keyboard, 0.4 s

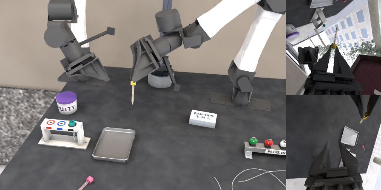R -117 467 832, 49 82 -29, 29 -47 -83, 30. L -24 438 766, -77 20 -61, 39 -61 -69, 14. Camera 599, 0 54 84, 100 0 0

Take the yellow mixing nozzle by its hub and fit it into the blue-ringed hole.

R> a30 f14 w34 e11 j5 L> a76 r13 s24 i15 e3 l2 x10
